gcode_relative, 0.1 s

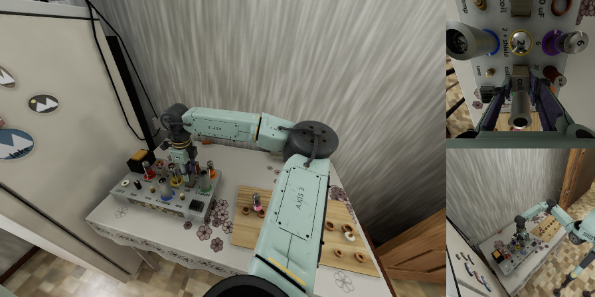R 572 300 120, 0 -1 -100, 100 9 0, 31. Base. Head 20 38. Camera 237 30 566, 74 27 -62, 34 -94 0

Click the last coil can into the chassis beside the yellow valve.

G91 G1 X0.3 Y0.3 Z-2.9 A0.0 B0.0 C0.0 S21.0
